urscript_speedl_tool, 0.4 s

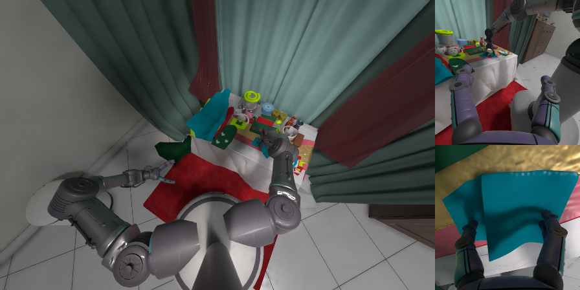R 289 811 423, 10 99 8, 73 -2 -69, 80, tips 0 -45 97, 8 47 97, -8 46 97. L -198 622 200, 98 7 18, 18 -8 -98, 83, tips 0 50 96, 8 -49 97, -8 -49 97. Camera 823, 0 88 47, 100 0 0

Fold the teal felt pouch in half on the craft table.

speedl(in_tool([0.000, -0.001, 0.002, 0.00, 0.00, 0.00]), a=5) # right
rq_move(0) # right
set_thumb([0.000, -0.008, -0.004]) # right
set_index([0.000, 0.000, 0.000]) # right
set_middle([0.000, 0.002, 0.000]) # right
speedl(in_tool([0.000, 0.000, 0.000, 0.00, 0.00, 0.00]), a=5) # left
rq_move(0) # left
set_thumb([0.000, 0.000, 0.000]) # left
set_index([0.000, 0.000, 0.000]) # left
set_middle([0.000, 0.000, 0.000]) # left
